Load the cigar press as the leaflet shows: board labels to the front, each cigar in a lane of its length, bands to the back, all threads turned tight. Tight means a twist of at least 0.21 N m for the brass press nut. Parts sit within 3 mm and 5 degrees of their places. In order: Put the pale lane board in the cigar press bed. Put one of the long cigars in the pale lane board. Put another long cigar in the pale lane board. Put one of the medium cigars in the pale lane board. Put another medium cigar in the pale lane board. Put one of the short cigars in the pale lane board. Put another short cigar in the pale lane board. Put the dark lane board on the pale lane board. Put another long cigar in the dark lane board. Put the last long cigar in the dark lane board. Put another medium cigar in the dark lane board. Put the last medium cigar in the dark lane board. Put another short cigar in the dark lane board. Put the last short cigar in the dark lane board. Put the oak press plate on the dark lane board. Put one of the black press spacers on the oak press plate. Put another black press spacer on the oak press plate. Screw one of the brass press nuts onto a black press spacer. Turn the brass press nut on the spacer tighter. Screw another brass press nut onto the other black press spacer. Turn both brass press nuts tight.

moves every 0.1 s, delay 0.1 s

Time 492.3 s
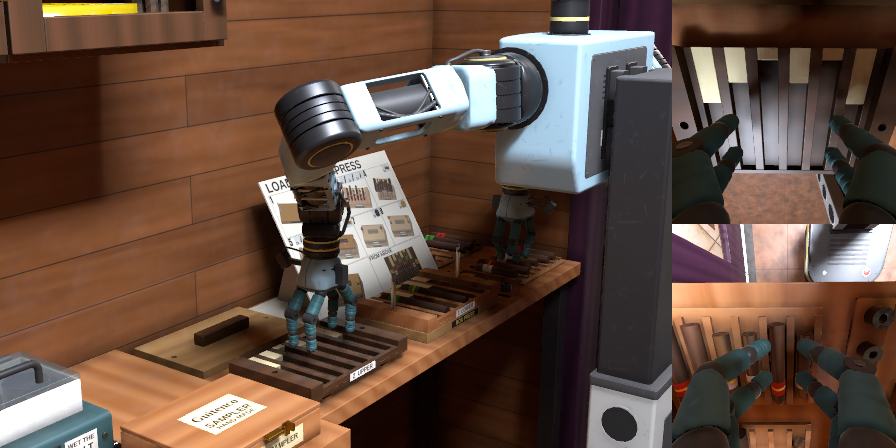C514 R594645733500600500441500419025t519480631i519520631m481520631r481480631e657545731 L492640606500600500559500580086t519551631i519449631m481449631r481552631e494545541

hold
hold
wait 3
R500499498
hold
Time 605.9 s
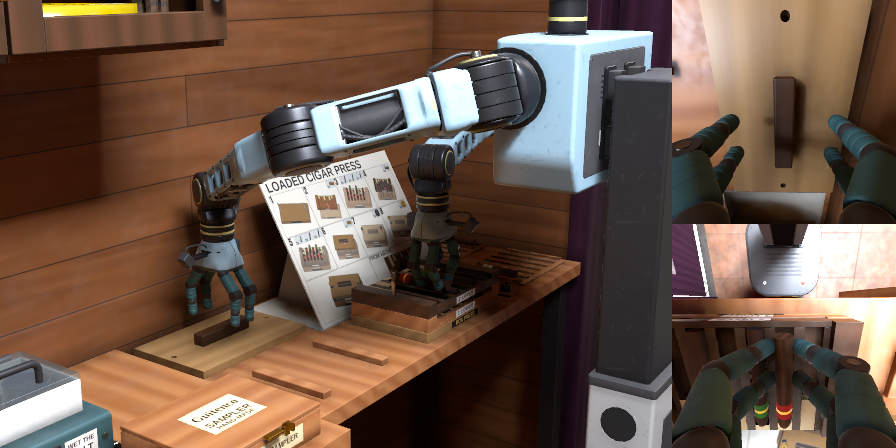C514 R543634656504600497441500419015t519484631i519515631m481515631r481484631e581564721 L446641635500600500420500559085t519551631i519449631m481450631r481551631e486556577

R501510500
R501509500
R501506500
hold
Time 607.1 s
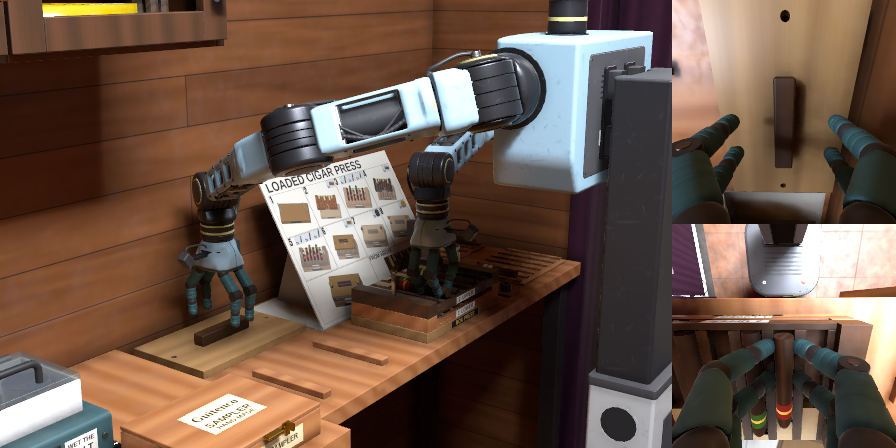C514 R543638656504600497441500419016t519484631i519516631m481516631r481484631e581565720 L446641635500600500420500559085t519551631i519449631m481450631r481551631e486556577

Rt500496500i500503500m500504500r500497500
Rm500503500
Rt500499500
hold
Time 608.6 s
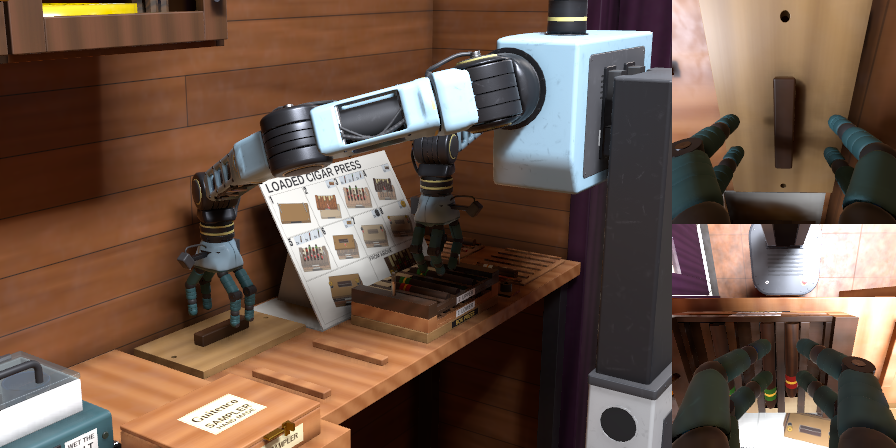C514 R547625662503600498441500419024t519480631i519520631m481520631r481480631e588558729 L446642635500600500420500559085t519551631i519449631m481450631r481551631e486556577

R545495565502500499500e572479533
R537499570502500499500e574478526
R530500574502500499500
R529501575503500498500
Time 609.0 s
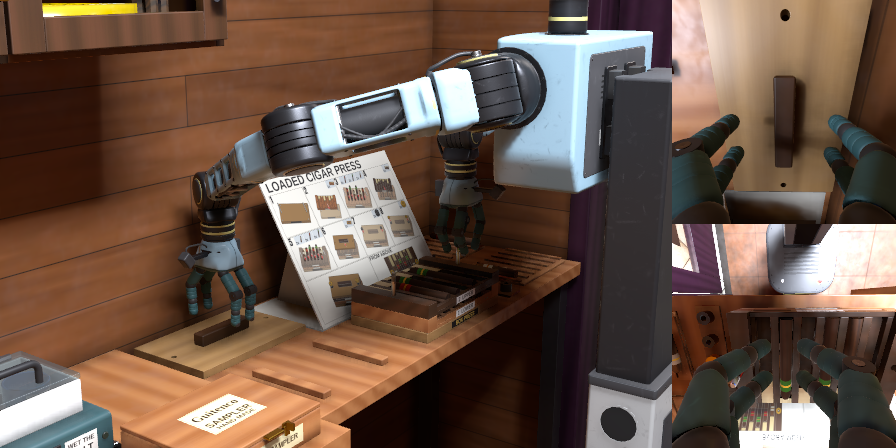C514 R560623684503600500441502419024t519480631i519520631m481520631r481480631e613551739 L447641636500600500420500559085t519551631i519449631m481450631r481551631e486556577

R533503573
R540507569503501499500
R547511565
R552515560503500499500
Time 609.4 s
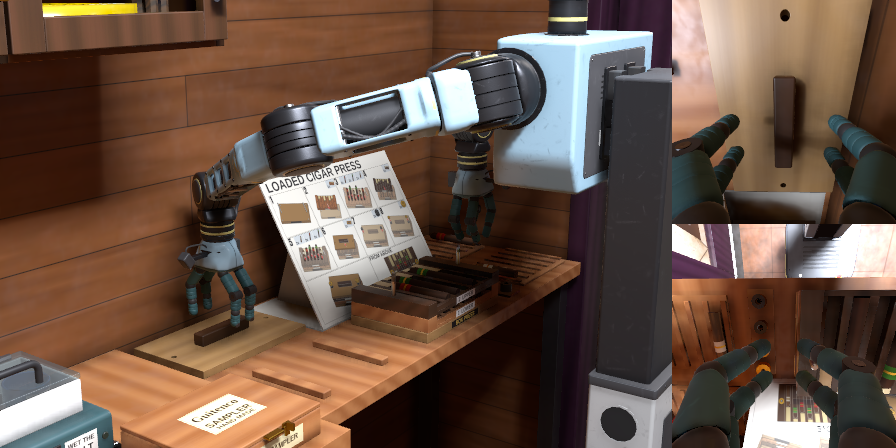C514 R570625707504600501441504420024t519480631i519520631m481520631r481480631e637547738 L446641636500600500420500559085t519551631i519449631m481450631r481551631e486556577

R551518560503500499500
R543519563
R535519569503500499500
R530519573
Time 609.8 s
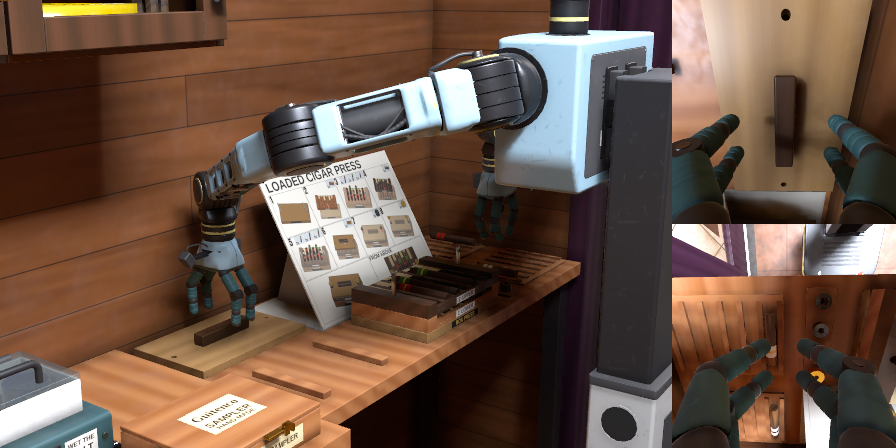C514 R585630728504600503441505420024t519480631i519520631m481520631r481480631e653544733 L447641635500600500420500559085t519551631i519449631m481450631r481551631e486556577

R527518574503500499500
R525518575
R517515574503500500500
R501510574503500500500
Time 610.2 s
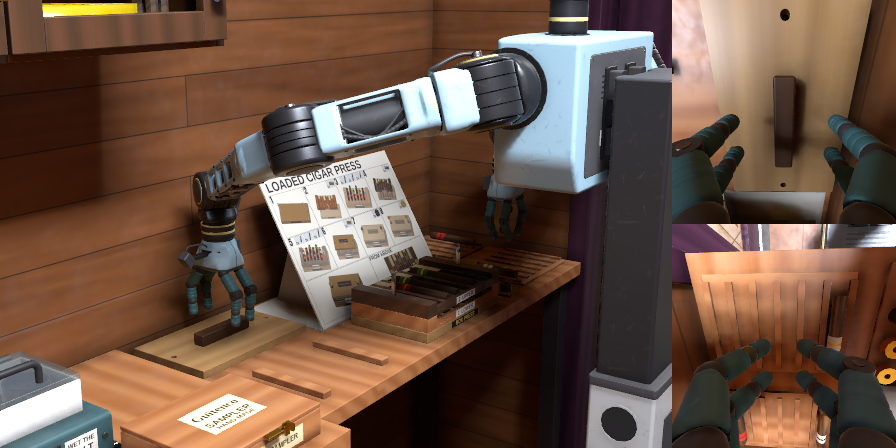C514 R593637753505600505441507420024t519480631i519520631m481520631r481480631e654544732 L447641636500600500420500559085t519551631i519449631m481450631r481551631e486556577

R482504572e459507518
R465498568e445509520
R455497563e434510519
R453501556503500500500
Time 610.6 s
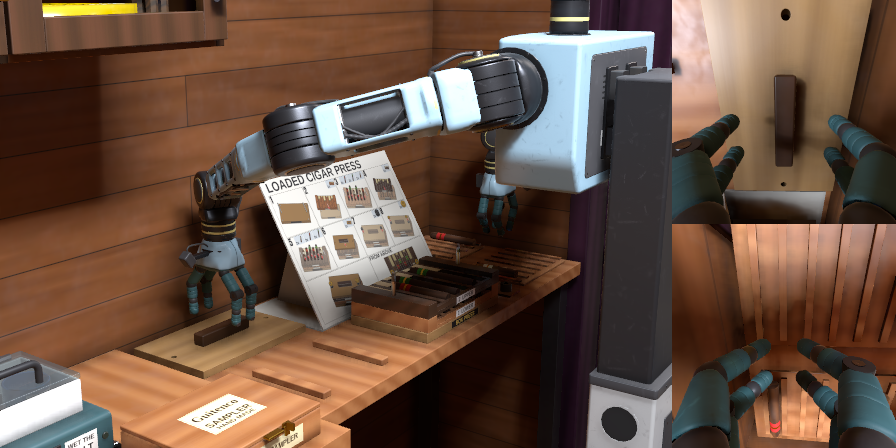C514 R588639776505600506441508420024t519480631i519520631m481520631r481480631e639547738 L447641636500600500420500559085t519551631i519449631m481450631r481551631e486556577

R458509545
R471518529
R483520515
R493515505
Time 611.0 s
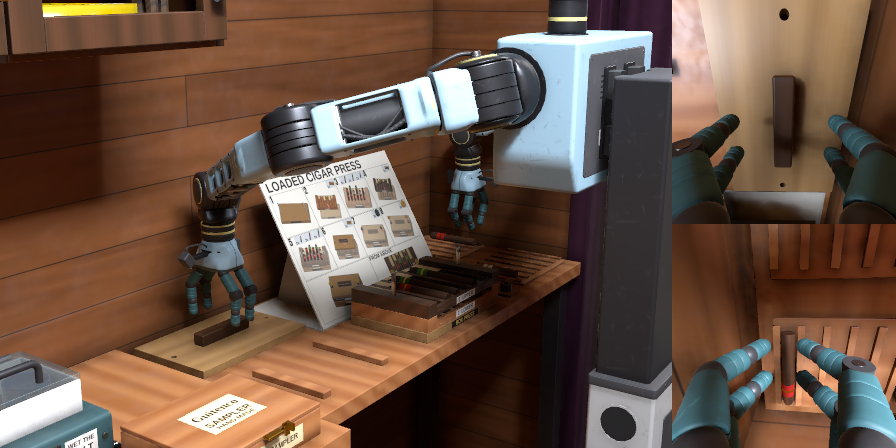C514 R575642791506600507441509420024t519480631i519520631m481520631r481480631e620553739 L446641636500600500420500559085t519551631i519449631m481450631r481551631e486556577

R497507500
hold
hold
hold
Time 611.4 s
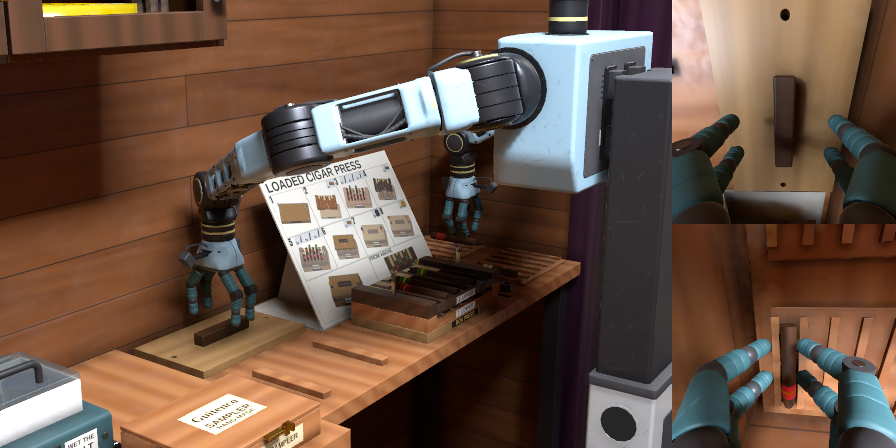C514 R574645792505600508441510420024t519480631i519520631m481520631r481480631e619554739 L447641636500600500420500559085t519551631i519449631m481450631r481551631e486556577

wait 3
R500498498
hold
hold
R500499498
hold
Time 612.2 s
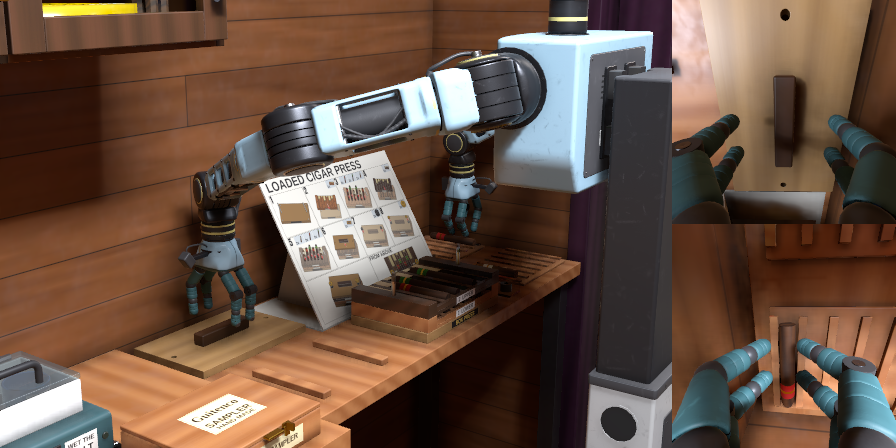C514 R573645791505600508441510420024t519480631i519520631m481520631r481480631e619554739 L447641636500600500420500559085t519551631i519449631m481450631r481551631e486556577

hold
R500504498497501496500t500501500i500498500m500498500r500502500
R500509498495501493500t500502500i500496499m500495499r500505499
R499513497495501494500t500501500i500498500m500498500r500502500
R500513496t500502500i500496499m500496499r500504499
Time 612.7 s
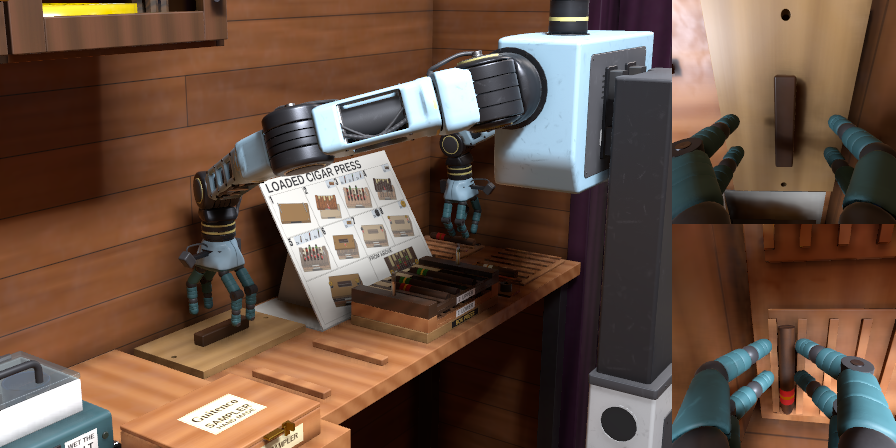C514 R573648791511599504441510420020t519481631i519518631m481517631r481483631e612557737 L447641636500600500420500559085t519551631i519449631m481450631r481551631e486556577

R507510492t500501500i500499500m500499500r500501500
R515504488t500502499i500497499m500497499r500503499
R525501482t500501500i500499500m500499500r500501500
R532500477t500502500i500497500m500498500r500503500
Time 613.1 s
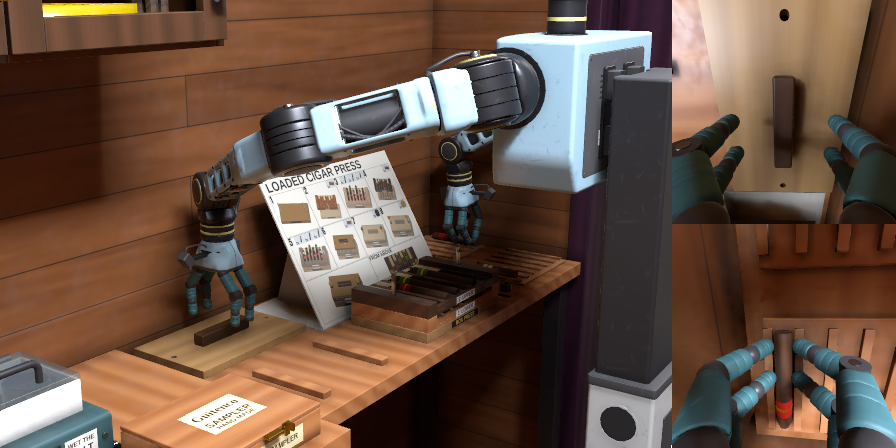C514 R576650788512599504441510420016t519483630i519516630m481515630r481484630e617557738 L446641636500600500420500559085t519551631i519449631m481450631r481551631e486556577

R533500475t500501500i500498500
R530500476499500499500r500503499e534487500
R521500483e521491499
Re507494500
